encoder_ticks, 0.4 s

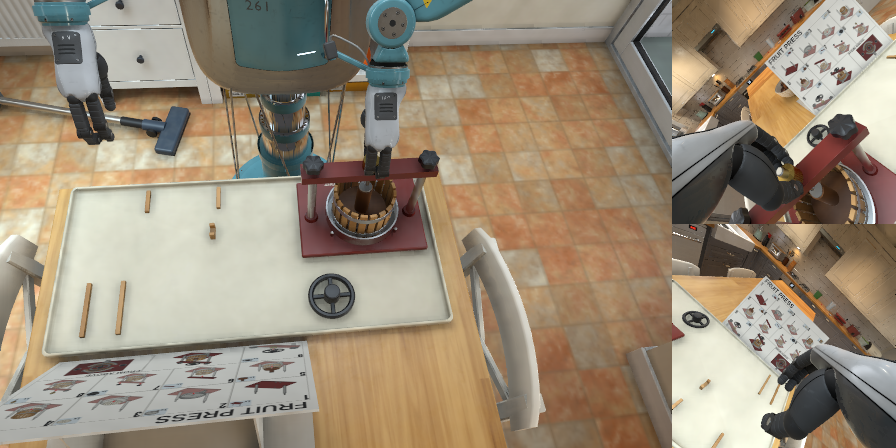R joints 112 70 -86 131 76 -84 62, 424 -270 288, 0 0 -100, 100 0 0, 44, tips 15 17 124, 21 76 125, 4 77 125. L joints 129 35 -126 124 66 -61 95, 462 136 204, 0 0 -100, -100 1 0, 19, tips 17 -27 124, 21 -62 125, 4 -61 125. Torso joints 377. Base. Camera 932 -12 860, -47 10 -88, 10 99 6
3320,2843,1075,3537,2909,1095,2749,44,15,17,124,21,76,125,4,77,125,3521,2444,620,3461,2799,1354,3134,19,17,-27,124,21,-62,125,4,-61,125,377,0,0,2048

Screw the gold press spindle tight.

3320,2843,1074,3538,2908,1094,2751,44,15,17,124,21,76,125,4,77,125,3519,2558,581,3400,3003,1650,2454,5,18,-57,112,20,-43,117,5,-49,120,378,0,0,2048
